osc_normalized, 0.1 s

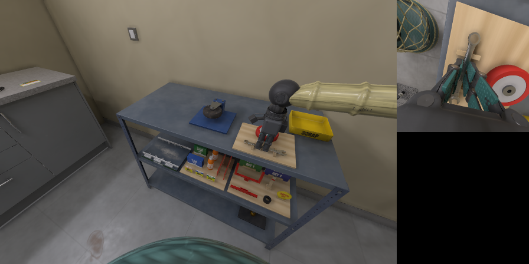R 622 -108 36, 0 0 -100, 99 -17 0, 13. Camera 132 25 467, 73 23 -64, 30 -96 0

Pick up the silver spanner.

[0.014, 0.019, 0.076, 0.001, 0.001, -0.037, 0.99]
